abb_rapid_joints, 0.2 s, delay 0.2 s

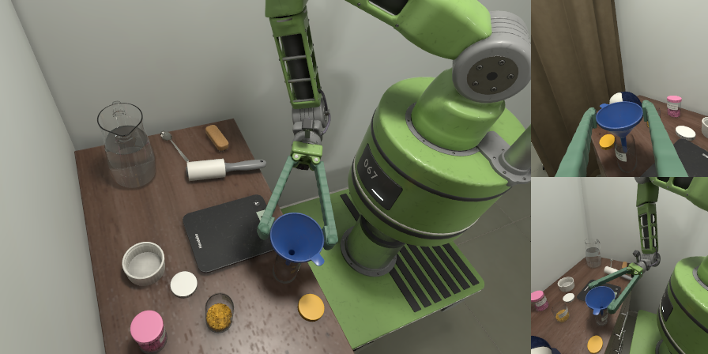R joints 42 68 134 83 76 -22, 446 76 167, 49 85 -18, 87 -50 0, 114. Torso joints 115. Camera 721 376 836, -32 -54 -78, -92 39 11
MoveAbsJ [41.8,68.5,133.7,82.9,76.0,-22.5], vmax, fine, tool0;
g_MoveTo 113.6;
Set_torso [114.7];

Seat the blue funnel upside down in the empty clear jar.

MoveAbsJ [41.6,72.0,131.2,83.9,75.2,-23.9], vmax, fine, tool0;
g_MoveTo 139.7;
